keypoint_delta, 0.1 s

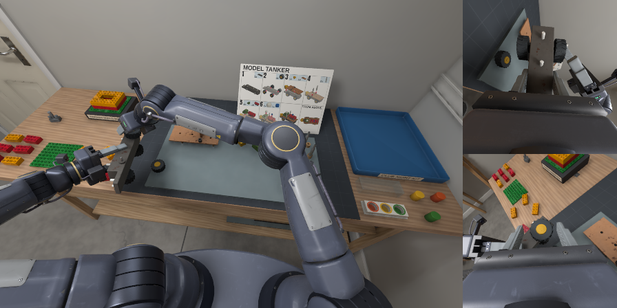R -327 462 471, -67 67 31, 60 24 76, 69. L -350 512 398, 66 26 70, 18 -96 20, 46. Base. Camera 1501, 0 79 61, 100 0 0

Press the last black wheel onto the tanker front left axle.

R532495491499502479494498503 L500499500499509498503490502 B500500500
